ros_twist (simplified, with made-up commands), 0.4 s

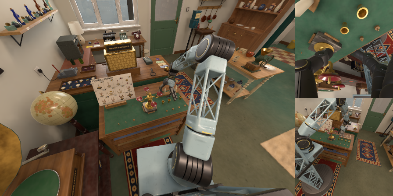R 682 -82 165, -32 28 -90, -67 -74 0, 51, tips 0 -39 176, 30 121 160, 0 36 178, -30 121 160. Base. Head -8 49. Camera 18 192 910, 65 -9 -75, -14 -99 0

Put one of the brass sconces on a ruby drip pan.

twist: {linear: {x: 0.002, y: -0.001, z: -0.143}, angular: {x: 0.01, y: 0.00, z: -0.02}}
gripper: {position: 0.041}
thumb: {thumb_x: 0.000, thumb_y: 0.019, thumb_z: 0.000}
index: {index_x: 0.000, index_y: 0.001, index_z: -0.001}
middle: {middle_x: 0.000, middle_y: -0.021, middle_z: -0.002}
ring: {ring_x: 0.000, ring_y: -0.003, ring_z: 0.003}
cmd_vel: {linear: {x: 0.000, y: 0.000}, angular: {z: 0.000}}
head: {pan: 0.00, tilt: 0.00}
